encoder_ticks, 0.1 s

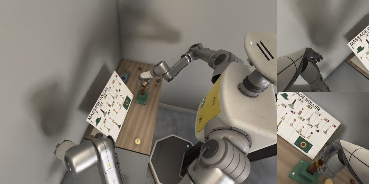R joints 25 61 -57 133 18 -69 68, 513 -226 154, 1 3 -100, 99 17 1, 16, tips 15 31 134, 26 66 136, 7 61 134, -11 44 65. L joints 23 53 -3 126 47 -97 36, 582 398 340, 0 0 -100, -100 0 0, 104, tips 9 10 133, 25 -112 135, 7 -113 135, -11 -113 131. Torso joints 841. Base. Camera 304 431 982, 21 -56 -80, -92 -40 4
2333,2747,1403,3562,2248,1266,2827,16,15,31,134,26,66,136,7,61,134,-11,44,65,2307,2655,2019,3485,2588,940,2454,104,9,10,133,25,-112,135,7,-113,135,-11,-113,131,841,0,0,2048

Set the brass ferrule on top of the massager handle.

2330,2745,1402,3558,2245,1269,2826,1,13,35,133,25,62,134,7,62,134,-11,44,65,2307,2655,2019,3485,2588,940,2454,104,9,10,133,25,-112,135,7,-113,135,-11,-113,131,841,0,0,2048
